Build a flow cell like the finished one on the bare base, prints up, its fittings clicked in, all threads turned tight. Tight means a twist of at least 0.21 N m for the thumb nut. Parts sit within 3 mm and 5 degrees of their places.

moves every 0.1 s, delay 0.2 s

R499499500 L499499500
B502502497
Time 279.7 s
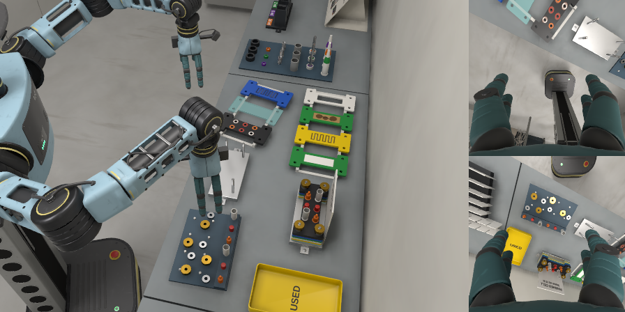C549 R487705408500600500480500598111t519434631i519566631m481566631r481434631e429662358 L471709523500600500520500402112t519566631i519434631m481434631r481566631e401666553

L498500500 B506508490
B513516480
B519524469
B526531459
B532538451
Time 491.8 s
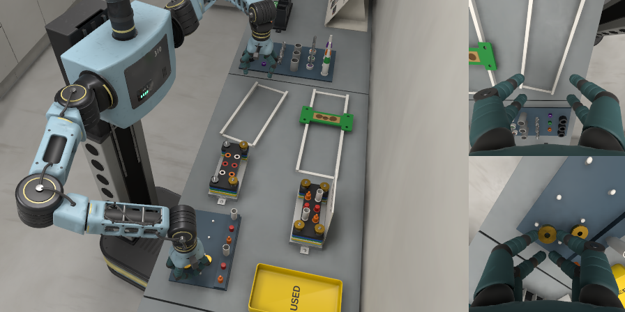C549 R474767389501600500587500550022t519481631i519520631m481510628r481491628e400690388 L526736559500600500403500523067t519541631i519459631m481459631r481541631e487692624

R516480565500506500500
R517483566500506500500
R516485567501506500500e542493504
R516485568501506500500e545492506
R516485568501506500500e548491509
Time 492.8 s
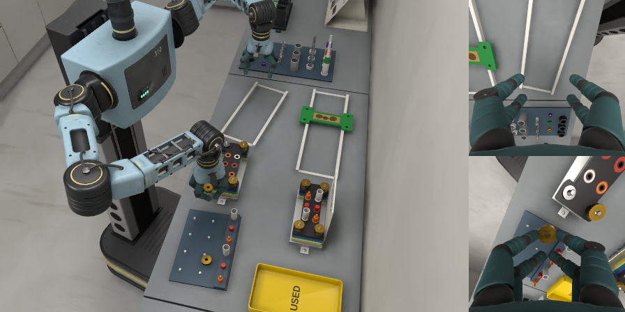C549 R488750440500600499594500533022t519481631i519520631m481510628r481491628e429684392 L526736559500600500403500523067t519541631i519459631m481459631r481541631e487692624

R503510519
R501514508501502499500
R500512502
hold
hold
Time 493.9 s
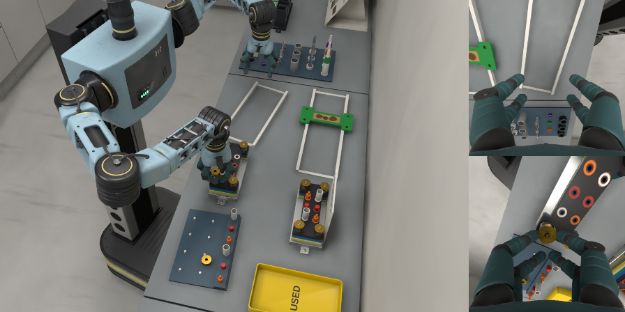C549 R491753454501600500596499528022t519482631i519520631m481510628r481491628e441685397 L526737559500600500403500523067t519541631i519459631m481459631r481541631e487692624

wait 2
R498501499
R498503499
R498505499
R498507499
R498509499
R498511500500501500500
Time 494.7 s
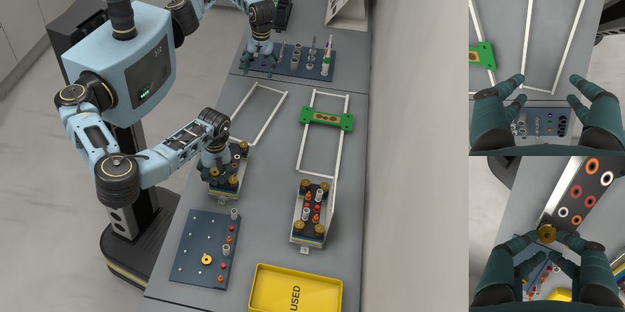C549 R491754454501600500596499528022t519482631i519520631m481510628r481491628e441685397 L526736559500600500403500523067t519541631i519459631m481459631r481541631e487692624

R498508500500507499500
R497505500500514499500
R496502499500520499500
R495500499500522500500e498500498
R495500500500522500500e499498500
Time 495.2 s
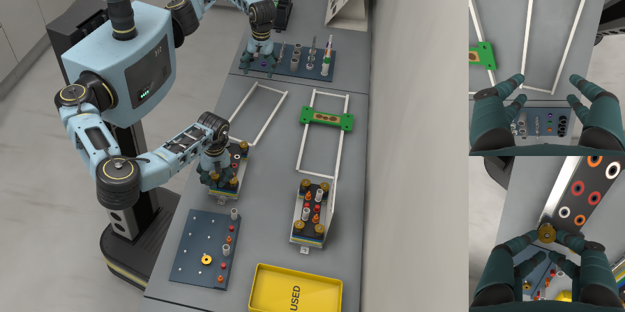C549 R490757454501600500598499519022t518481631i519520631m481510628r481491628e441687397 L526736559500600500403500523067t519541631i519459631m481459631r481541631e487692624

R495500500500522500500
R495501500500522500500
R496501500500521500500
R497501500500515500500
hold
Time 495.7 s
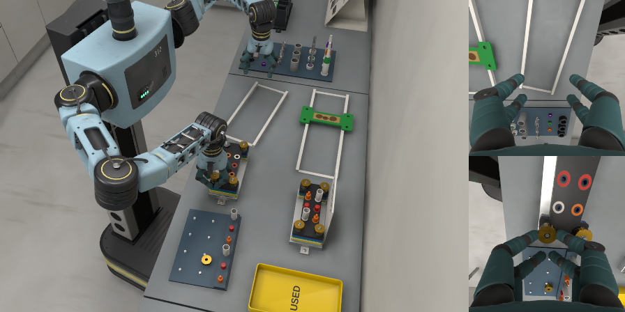C549 R489757453501600499599499487022t518482631i519520631m481510628r481491628e440687397 L526736559500600500403500523067t519541631i519459631m481459631r481541631e487693624

R499500500500503500500
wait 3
R499501500t500503499i500496499
Rt500501500i500501500
Rt500498500i500502500m500502500r500498500
Rt500496500i500504500m500505500r500495500
R499500499t500495500i500504500m500505500
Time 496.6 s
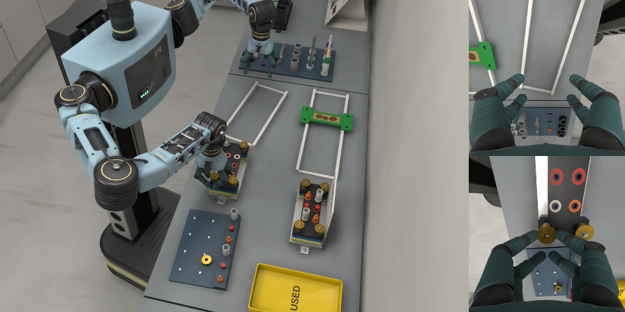C549 R488758454501600499597499477023t518481631i519520631m481510628r481491628e440688397 L526736559500600500403500523067t519541631i519459631m481459631r481541631e487692624

Rt500497500i500502500m500506501r500493501
Rt500499500i500499500m500507502r500492502
Ri500499500m500507502r500492502
R496500495m500506501r500494502
R491500487501500500500m500504501r500496501
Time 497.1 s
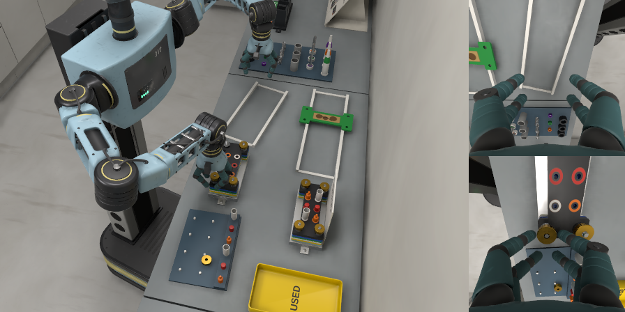C549 R488758454501600499597499477031t518476631i519524631m481517629r481484629e440688397 L526737559500600500403500523067t519541631i519459631m481459631r481541631e487693624

R494500481
R507500480
R517500496r500499500
R521500522e531499517
R518500547
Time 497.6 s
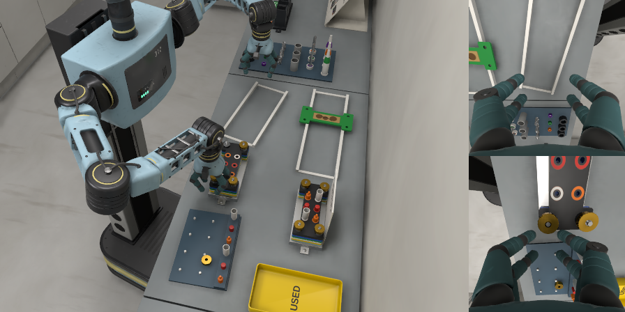C549 R487758449501600500597499477030t518476631i519523631m481523631r481478631e435688394 L526736559500600500403500523067t519541631i519459631m481459631r481541631e487693624

R517499561
R508499559t502509498i500504501
R487500543t501505499i500502501r500501500
R474501513t500501500m500503501r500509499
R470500478r500504500e473495478
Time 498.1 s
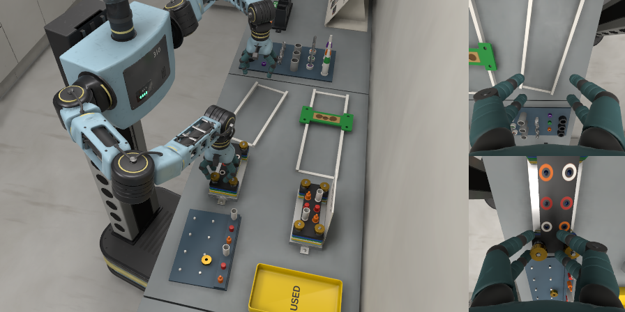C549 R494758464500600500597500477030t518476631i519523631m481521631r481469632e450688404 L525736559500600500403500523067t519541631i519459631m481459631r481541631e487693624

R475499451m500501500r500501500
R480500438
R491501444m500492499
R511501459i500496499m500496499
R525500489i500492498
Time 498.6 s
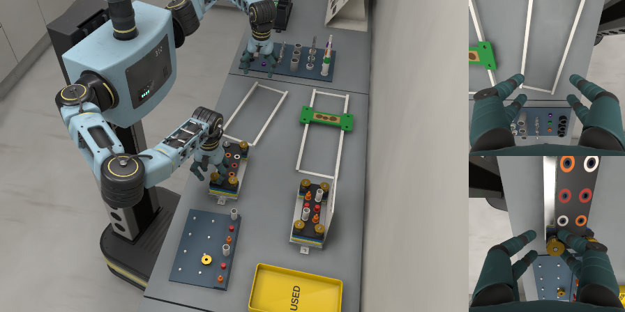C549 R486758457502600501597499478034t519477631i519527632m481527632r481477631e440687397 L526737559500600500403500523067t519541631i519459631m481459631r481541631e487692624

R528499522i500497499
R522499548e545501527
R517499561e549501535
R508500558t501509498i500504501
R487500542t501504499
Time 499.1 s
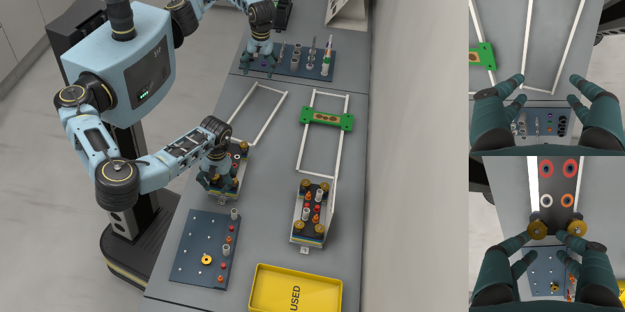C549 R492758453500600500597500477035t517469632i519520630m481523631r481477631e442688398 L525736559500600500403500523067t519541631i519459631m481459631r481541631e487692624

R474501513t500501500m500503501r500509499
R471500478r500504499
R475499452
R480499438e448496467
R491500444m500492499r500499500e458495477
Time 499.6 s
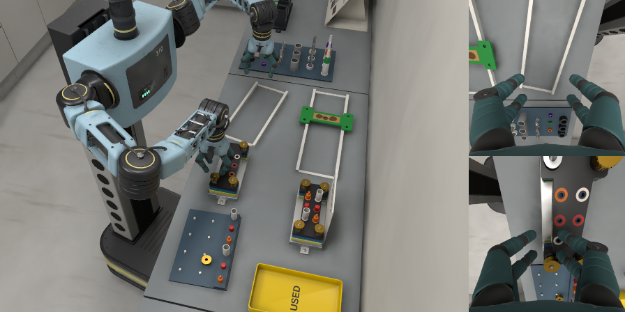C549 R489758467501600499597499477030t519477631i519524631m481524631r481476631e449688403 L526737560500600500403500523067t519541631i519459631m481459631r481541631e487693624

R511501459i500496499e484497491
R525500489i500491499m500498500e511500506
R528500522i500496500e534501519
R522500548i500499500e545501527
R518499561
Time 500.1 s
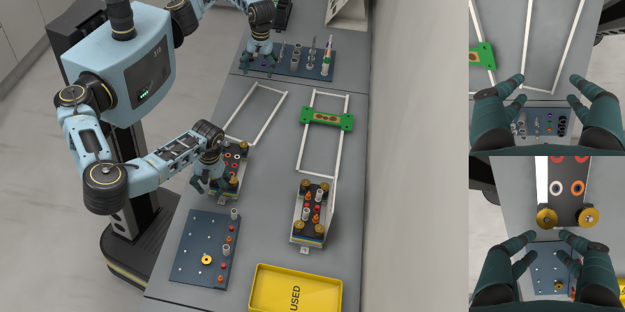C549 R488758448501600500597499477031t518477631i519525631m481523631r481477631e436687394 L525736559500600500403500523067t519541631i519459631m481459631r481541631e487692624

R508499558i500505501
R487500543t501504499i500502500r500502500
R474501513i500501500m500504500r500509499
R471500478m500502500
R475499451t500499500r500501500
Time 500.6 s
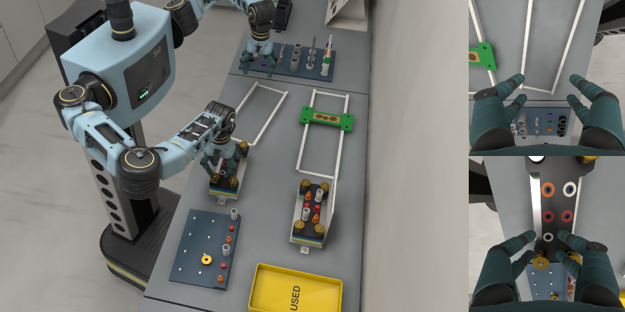C549 R494758467500600499597500477030t518477631i519523631m481522631r481473631e452688405 L526737559500600500403500523067t519541631i519459631m481459631r481541631e487693624

R480500438e448496466
R491501444m500492499e458496477
R511501459m500496499e483496491
R525500489i500492499
R528499522i500497500
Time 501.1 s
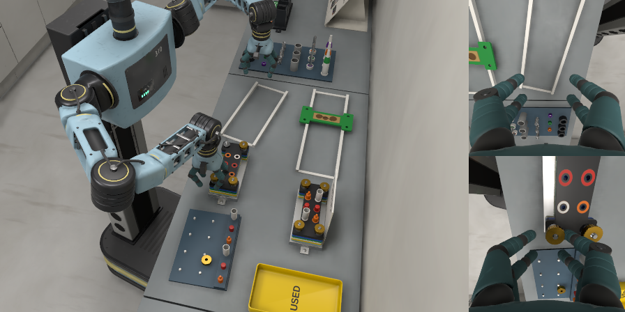C549 R485758452501600500597499477038t519476631i519530632m481525631r481477631e436687395 L526736559500600500403500523067t519541631i519459631m481459631r481541631e487692624

R522499548i500499500
R517499561t500502500
R508500559t501509499i500505501e540501530
R487500543
R475501513t500501500i500501500m500504501r500509499
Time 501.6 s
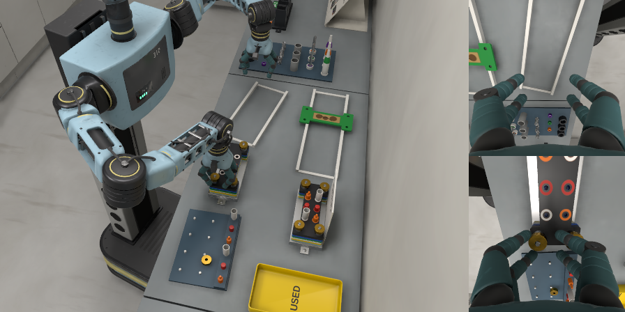C549 R493759458500600500597500477032t518473631i519521631m481523631r481475631e447688401 L525736559500600501403500523067t519541631i519459631m481459631r481541631e487693624

R470500478m500502501r500504499
R474500451r500501500
R479500438
R492500444m500492499
R512500459e483497491
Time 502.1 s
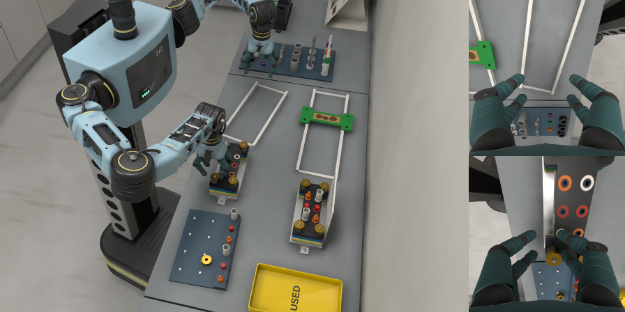C549 R487759462501600500597499477030t519477631i519524631m481531632r481477631e445687400 L526737560500600500403500523067t519541631i519459631m481459631r481541631e487693624

R525500489i500491499e513499507
R528500522i500497500e535500519
R522500548i500499500e545501528
R518499562
R508500559t501509499i500506501
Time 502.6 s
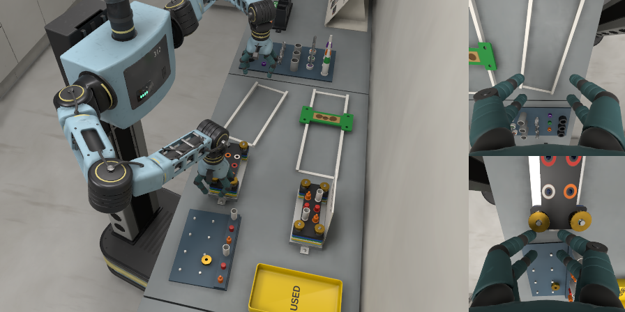C549 R491759449500600500597500477031t518475631i519523631m481524631r481476631e439687396 L525736559500600500403500523067t519541631i519459631m481459631r481541631e487692624

R487500543
R475501514t500501499i500501500m500505500r500509498
R471500478t500499500m500502500r500504499
R474499451t500499500e456495469
R479500438e448494467
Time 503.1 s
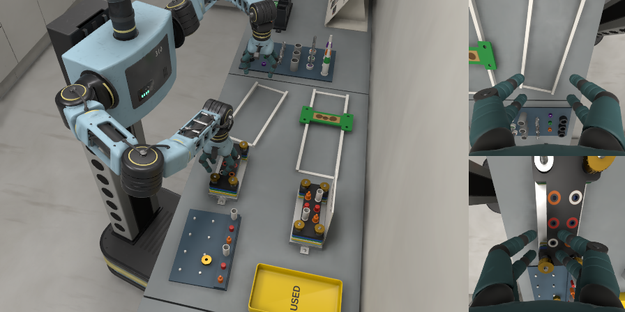C549 R491759469500600499597500477030t518477631i519524631m481523631r481475631e451688405 L526737560500600500403500523067t519541631i519459631m481459631r481541631e487692624

R491500444m500492499
R512501460
R526500489i500491499m500499500
R528500522i500497500
R522499548i500499500
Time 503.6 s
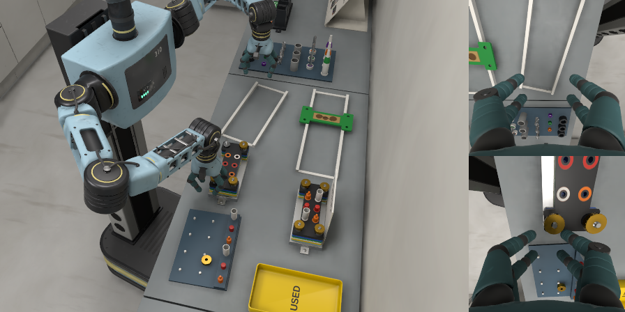C549 R486759449501600501597499477033t518477631i519526631m481524631r481477631e435686394 L526736559500600500403500523067t519541631i519459631m481459631r481541631e487693624

R517499562e548502533
R508500560t501509499i500506501e541501531
R488500544t501505499i500503500r500501500
R476501515t500501500i500501500r500509499
R471500479r500503499
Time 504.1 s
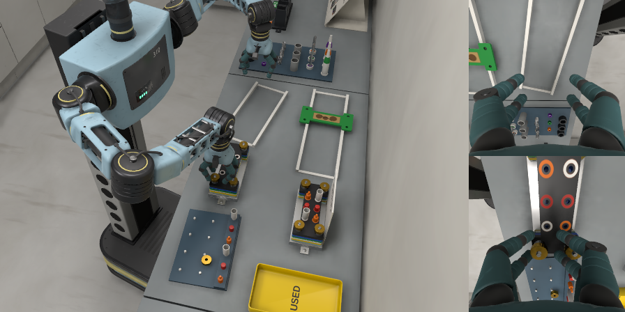C549 R494759463500600500597500477030t518476631i519523631m481520630r481469632e450687404 L525736558500600501403500523067t519541631i519459631m481459631r481541631e487692624

R481499456501496500500r500501500
R497499452501490500500
R505501464500483501500m500492499
R509500481499478500500
R507500494499476500500e501497501
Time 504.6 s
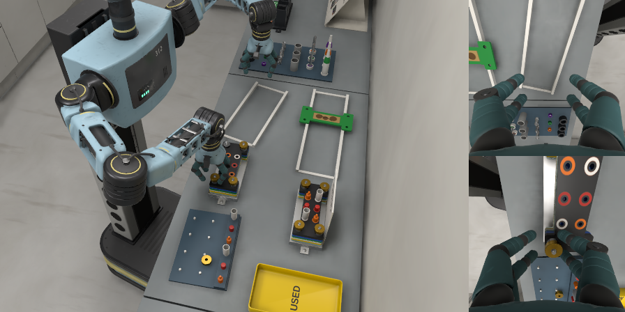C549 R487759458501600500598499481030t518477631i519524631m481527632r481477631e442687398 L526736559500600500403500523067t519541631i519459631m481459631r481541631e487692624

R505499499499475500500e503497501
R503499500500480500500e503497502 Le500500501
R501499499500487500500
hold
hold
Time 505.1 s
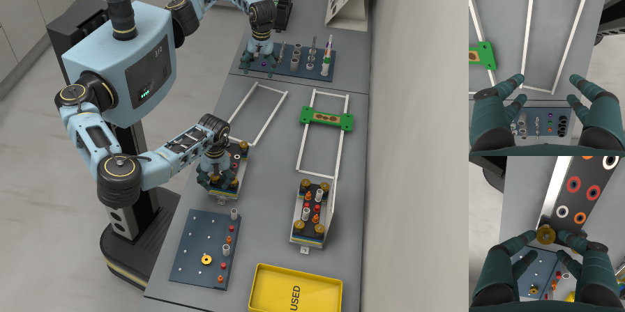C549 R491759454500600500599500514031t518477631i519524631m481523631r481477631e441686397 L526736559500600500403500523067t519541631i519459631m481459631r481541631e487692624

hold
Rt500506500i500494500m500493500r500506500
Rt500512500i500488500m500488500r500512500
Ri500488500
Rt500508496i500488495m500488495r500512495
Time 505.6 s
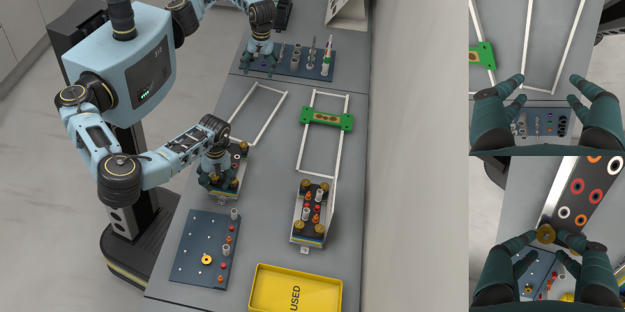C549 R491759454500600500598500519025t518479632i519521631m481520631r481479631e441686398 L526737559500600500403500523067t519541631i519459631m481459631r481541631e487693624

Rt500521488i500469482m500474483r500526483
Rt500531480i500456467m500464470r500536470
R499499500500502500500t500531481i500457467m500470474r500530475
R498499500500508500500t500534480i500455466m500468474r500532474
R497499500500515500500
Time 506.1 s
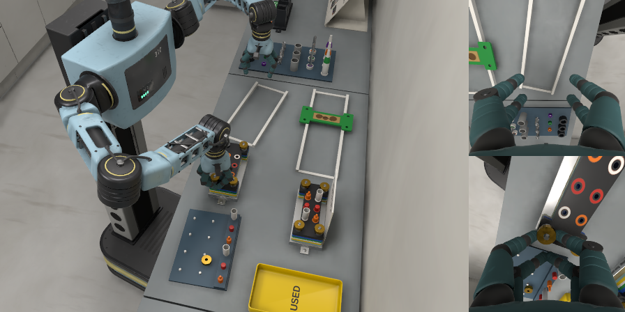C549 R491759454500600500598500519018t518482630i519517631m481505626r481495626e441686398 L526737559500600500403500523067t519541631i519459631m481459631r481541631e487693624

R496499500500521500500
R495499500500523500500
R495499500500524500500
R495499500500524500500
R495499501500524500500
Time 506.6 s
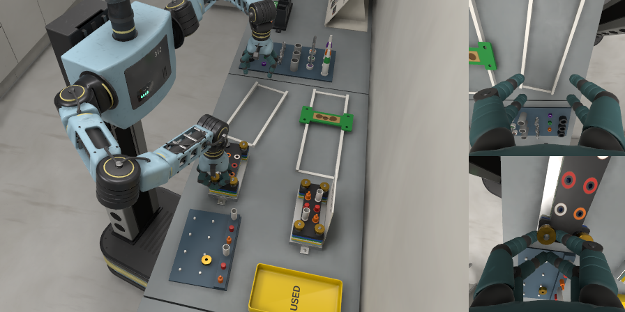C549 R489759454500600500600500495018t518482630i519517631m481504626r481495626e441687397 L526736559500600500403500523067t519541631i519459631m481459631r481541631e487693624

R496499501500524500500e499498499
R496499501501524500500
R496499501501523500500
R497499501500517500500
hold
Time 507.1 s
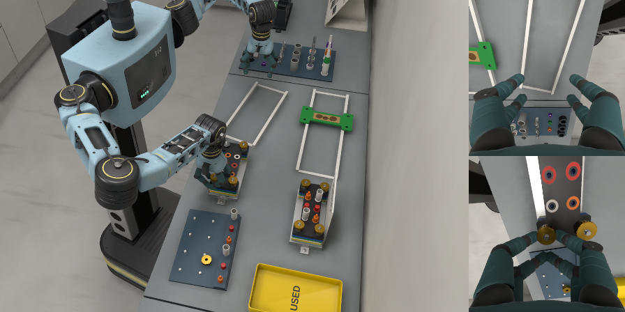C549 R488759454500600500593500462018t517482630i519517631m481504626r481495626e440687397 L526736559500600500403500523067t519541631i519459631m481459631r481541631e487692624

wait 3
Rt501518493i499473487m500482489r500518489
R499500500t500499500i500501500m500499500r500499500
Rt500498500i500502500m500502500r500498500
Rt500497500i500504500m500504500r500497500
Rt500497500i500503500m500504500r500497500
